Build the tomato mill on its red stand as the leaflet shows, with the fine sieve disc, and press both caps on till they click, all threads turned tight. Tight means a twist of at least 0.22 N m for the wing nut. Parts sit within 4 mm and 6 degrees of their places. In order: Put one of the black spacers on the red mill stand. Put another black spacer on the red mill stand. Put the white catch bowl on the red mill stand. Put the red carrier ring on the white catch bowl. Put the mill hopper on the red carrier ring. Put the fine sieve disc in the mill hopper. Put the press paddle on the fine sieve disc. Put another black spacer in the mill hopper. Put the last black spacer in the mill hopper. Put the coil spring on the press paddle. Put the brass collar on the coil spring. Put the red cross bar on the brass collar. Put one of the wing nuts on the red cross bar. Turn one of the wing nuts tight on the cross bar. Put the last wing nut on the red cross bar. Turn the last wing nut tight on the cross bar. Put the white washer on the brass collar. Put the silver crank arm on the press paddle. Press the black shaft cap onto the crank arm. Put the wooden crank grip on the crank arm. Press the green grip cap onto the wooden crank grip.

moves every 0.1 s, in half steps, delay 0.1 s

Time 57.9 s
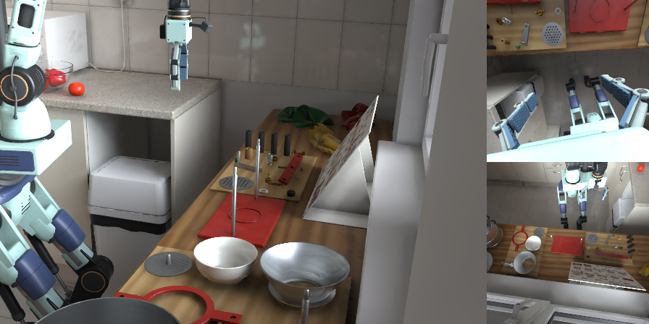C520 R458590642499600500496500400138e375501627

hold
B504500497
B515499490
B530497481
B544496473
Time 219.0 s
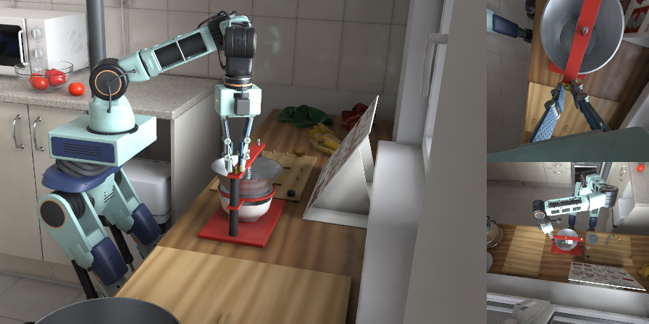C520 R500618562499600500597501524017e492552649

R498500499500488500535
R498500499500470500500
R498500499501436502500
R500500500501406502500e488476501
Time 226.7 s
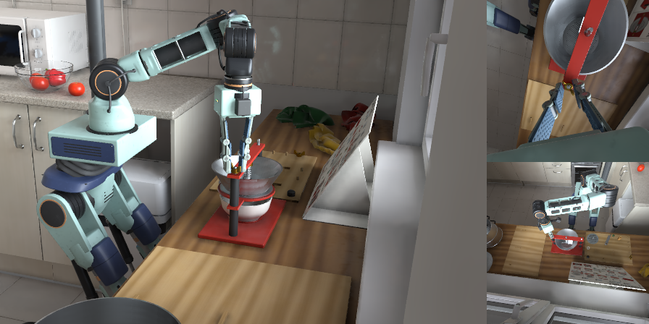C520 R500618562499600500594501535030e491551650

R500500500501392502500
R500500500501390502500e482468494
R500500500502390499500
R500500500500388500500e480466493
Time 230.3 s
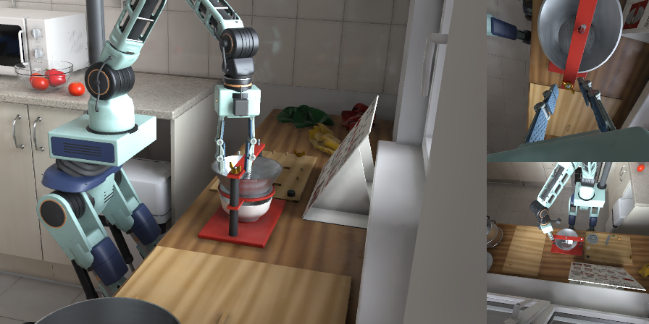C520 R500618562499600500598501518044e452512626

R500500500499608498500
R498500501500610500500
R500500500500612500500e528512520
R500500500500612500500
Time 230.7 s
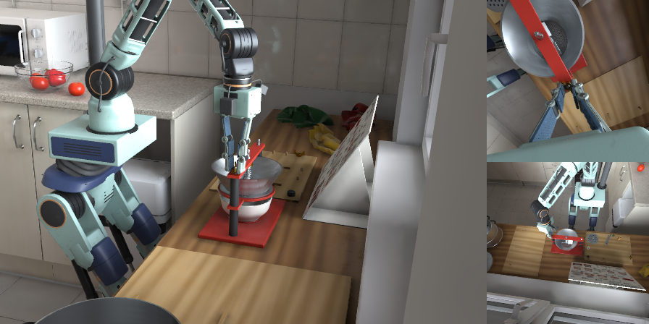C520 R500618562500600500583500444017e456513629

R500500500500612500500
R499500498500610500500e526516520
R499500498500610500500
R499500498500612500500
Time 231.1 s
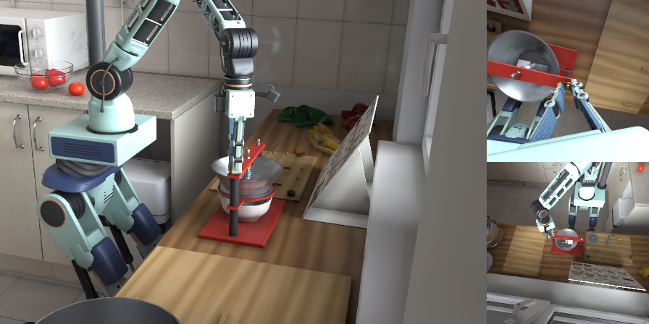C520 R500618562499600500512500401017e461516634

R499500498500612500500e531520523
R499500498498612501500
R499500498498612501500
R499500498498612501500e531526523
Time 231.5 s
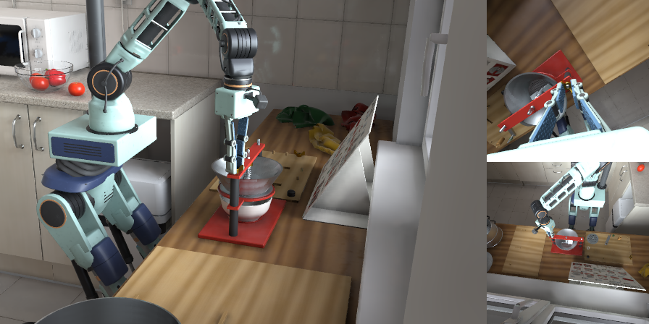C520 R500618562499600500433500426017e468520638

R499500498498610501500
R498500499498612501500e535530522
R498500499500610500500
R498500499500612500500e532534519
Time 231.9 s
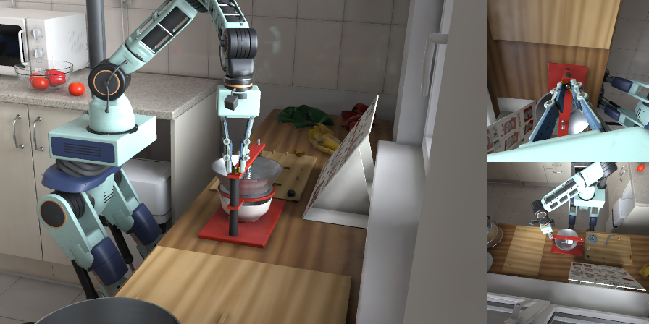C520 R500618562499600500400499501017e474526643

R498500499498614501500
R498500501498614501500
R498500501498612501500e529540515
R498500501498612501500
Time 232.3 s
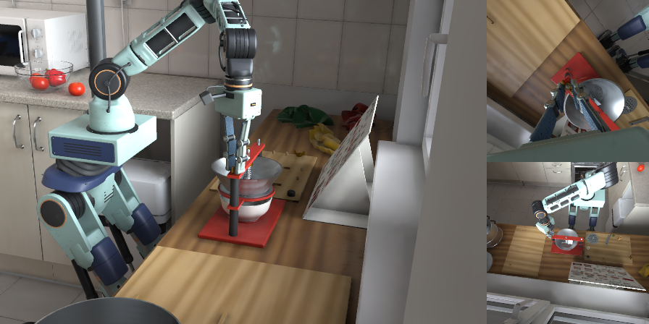C520 R500618562499600500435499576017e481533646

R498500501498612501500
R498500501498612501500e527540509
R498500501500612500500
R498500501500612500500e522540505
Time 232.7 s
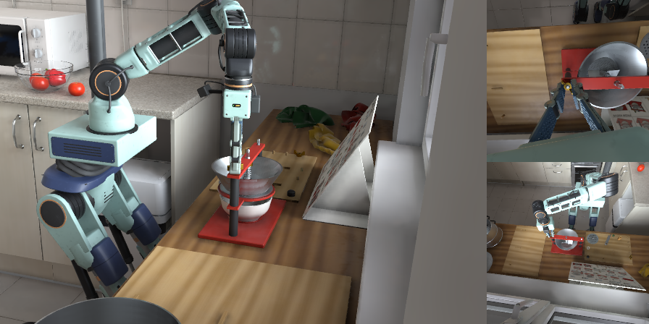C520 R501618562500600500515500599017e486542649

R498500501498614501500
R498500501498608501500
R498500501500590500500e515530502
R498500501501570502500
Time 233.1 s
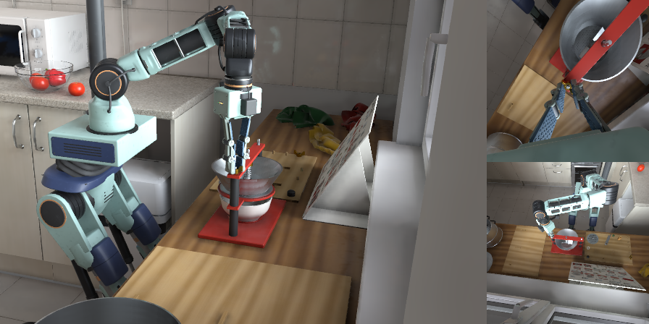C520 R501618562500600500584500555017e490549650

R498500501501538502500
R498500501500512500500
R498500501500502500500
hold
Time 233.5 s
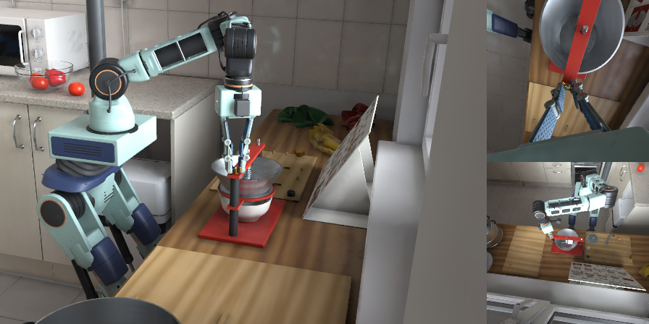C520 R501618562499600500597501525017e492553649

R498500501500498500535
R498500501500488500500
R498500501500470500500
R500502500501436502500e492484500
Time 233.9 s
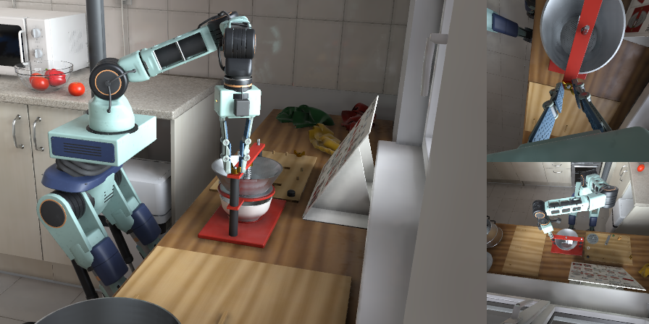C520 R500618562500600500596501528028e492552650

R500500500501406502500
R500500500500392500500e485468498
R500500500502390499500
R500500500501388502500e480464495
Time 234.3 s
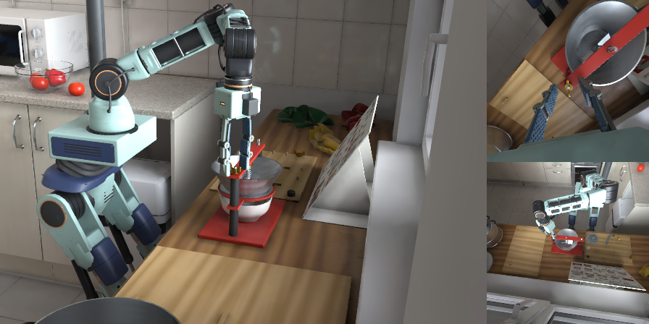C520 R500618562499600500561501579052e489547649

R502498499500388500500
R502500501500390500500e478466495
R500500500500390500500
R500500500500390500500e477466490
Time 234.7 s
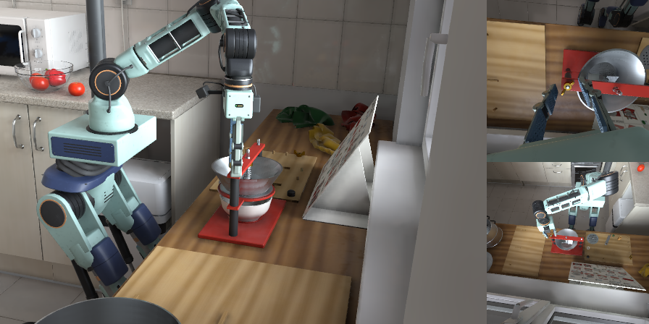C520 R500618562499600500481500598052e484539648

R500498500500388500500
R500500500501388502500
R499500498501390502500e473468484
R499500498500390500500
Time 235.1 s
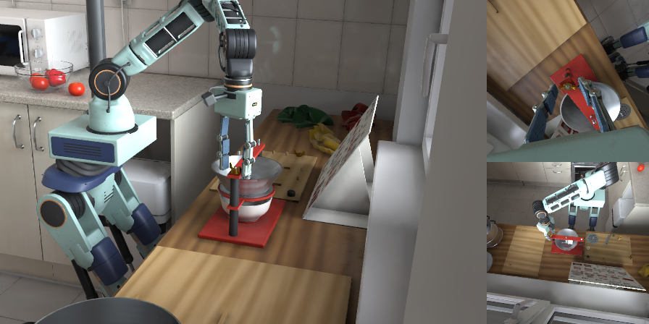C520 R500619562499600500414499550052e478531645

R500500500502390499500e471470483
R500498500501390502500
R500498500501390502500
R501498502500388500500e470474479
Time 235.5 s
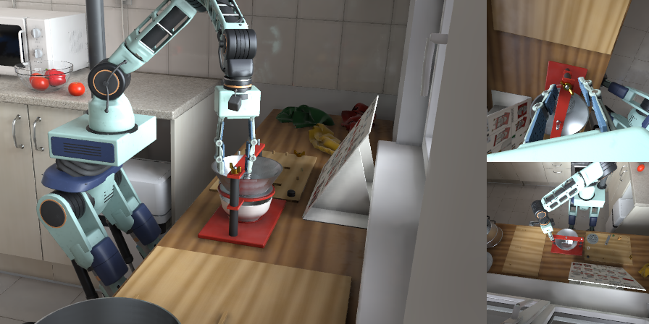C520 R500619562499600500405499469052e472524641

R499500498500388500500
R500500500501390502500
R500500500501392502500
R500500500500390500500e475484482
